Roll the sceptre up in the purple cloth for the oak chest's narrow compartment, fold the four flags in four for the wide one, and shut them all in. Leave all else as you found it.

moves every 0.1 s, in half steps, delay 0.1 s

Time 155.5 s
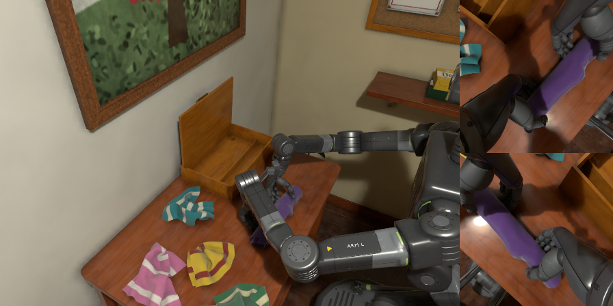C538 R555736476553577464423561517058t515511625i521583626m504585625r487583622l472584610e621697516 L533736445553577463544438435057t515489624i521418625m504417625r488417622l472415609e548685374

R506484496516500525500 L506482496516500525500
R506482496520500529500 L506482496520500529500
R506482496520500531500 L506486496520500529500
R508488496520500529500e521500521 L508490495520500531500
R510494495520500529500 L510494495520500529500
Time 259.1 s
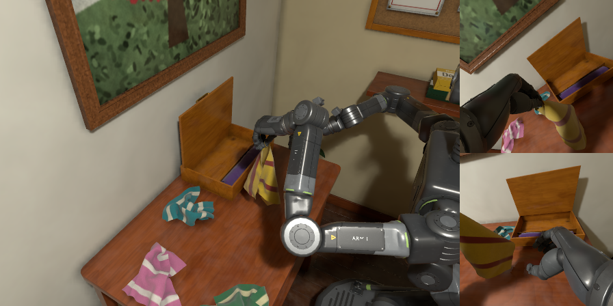C538 R565693498448568449429498570038t515520624i521573625m504573625r488574622l473575609e670669552 L530658461488597519579521443000t515455625i520443627m503453626r488453622l472451609e545667378

R516518499479516521500
R514516497479514521500
R512514497483512517500
R510510497489510511500
R506504498494506508500
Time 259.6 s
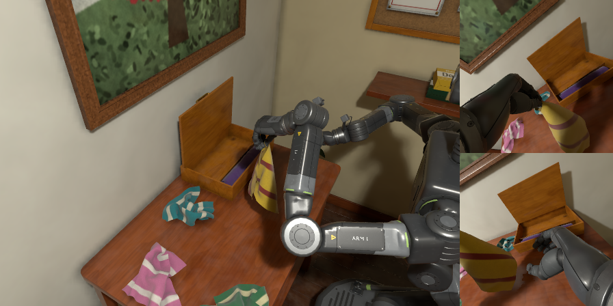C538 R568697498431549447439500579038t515520624i521573625m504573625r488574622l473575609e679679551 L530658461488597519579521443000t515455625i520443627m503453626r488453622l472451609e545667378

hold
R500498498500500500500
hold
hold
hold
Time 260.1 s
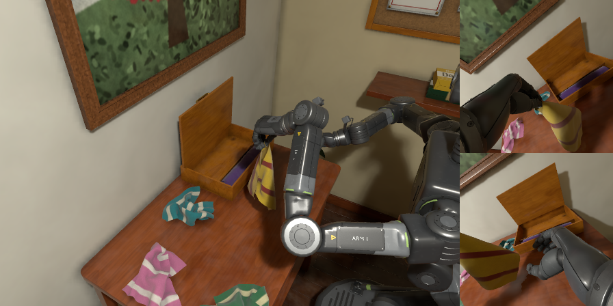C538 R569698498429547447440500580038t515520624i521573625m504573625r488574622l473575609e680680550 L529658461488597519579521443000t515455625i520443627m503453626r488453622l472451609e545667378

hold
R500498496
hold
R500498496
hold
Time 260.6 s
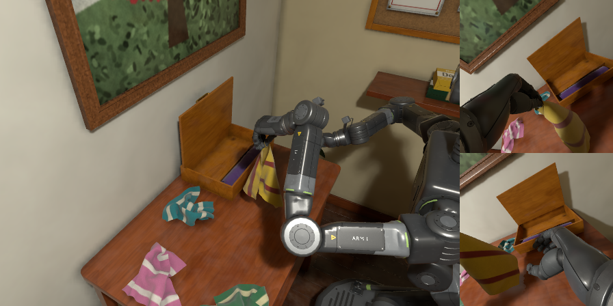C538 R568698498429547447440500580038t515520624i521573625m504573625r488574622l473575609e680680550 L530658461488597519579521443000t515455625i520443627m503453626r488453622l472451609e545667378

hold
hold
hold
hold
hold
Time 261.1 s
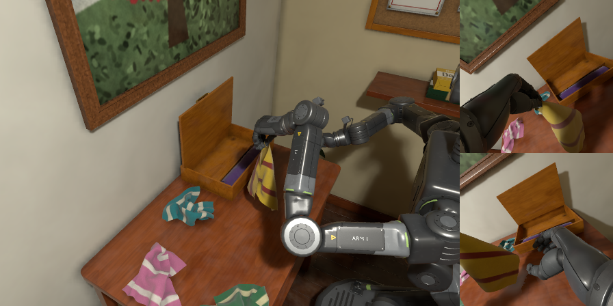C538 R568698498429547447440500580038t515520624i521573625m504573625r488574622l473575609e679681550 L530658461488597519579521443000t515455625i520443627m503453626r488453622l472451609e545667378

hold
hold
hold
hold
hold
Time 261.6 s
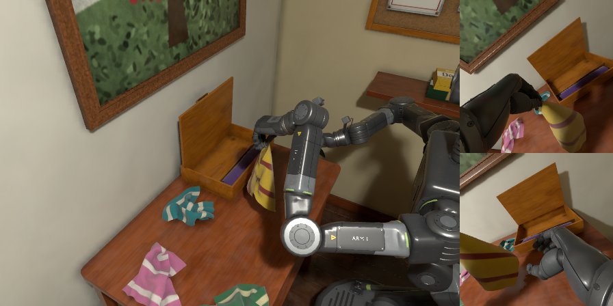C538 R568698498429547447440500580038t515520624i521573625m504573625r488574622l473575609e679681550 L530658461488597519579521443000t515455625i520443627m503453626r488453622l472451609e545667378

hold
hold
hold
hold
hold
